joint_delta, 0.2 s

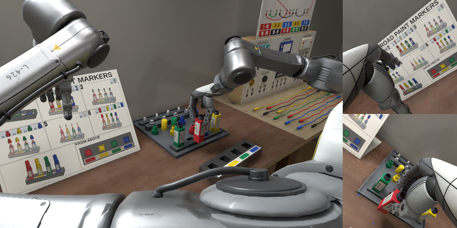R joints 59 61 -44 118 -126 86 -119, 579 -185 136, 2 0 -100, 100 4 2, 23, tips 15 30 134, 25 70 136, 7 70 135, -11 45 62. L joints 64 61 -39 123 61 -98 65, 634 228 274, 0 0 -100, -100 0 0, 104, tips 9 10 133, 25 -112 135, 7 -113 135, -11 -113 131. Torso joints 691. Base. Camera 41 371 530, 70 -56 -44, -61 -79 3

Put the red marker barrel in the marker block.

R506493510581512559551485t501514497i499493498m500492497r500502499 L499500499500499501500500 B500500500
